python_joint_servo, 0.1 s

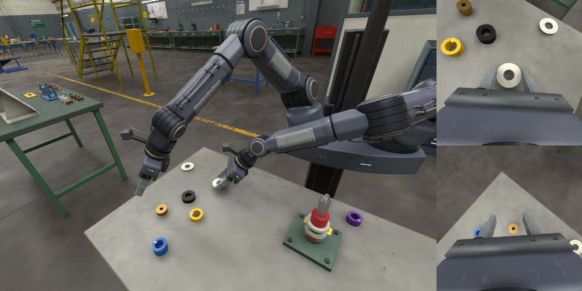R joints 18 43 -21 70 -33 32 -129, 569 -595 153, 27 -47 -84, -87 -50 0, 59. L joints -38 96 39 60 92 -25 33, 367 -430 30, 17 -64 -75, -97 -26 0, 53. Torso joints 525. Base. Camera 874 -189 561, -76 -35 -55, -38 92 -6
right.servo_j([0.308, 0.743, -0.368, 1.222, -0.580, 0.566, -2.249])
right.gripper.move(0.059)
left.servo_j([-0.660, 1.669, 0.680, 1.052, 1.597, -0.434, 0.576])
left.gripper.move(0.053)
torso.move(0.525)
base.move(0.000, 0.000, 0.000)

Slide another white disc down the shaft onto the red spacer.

left.servo_j([-0.613, 1.565, 0.696, 1.165, 1.612, -0.464, 0.581])
left.gripper.move(0.048)
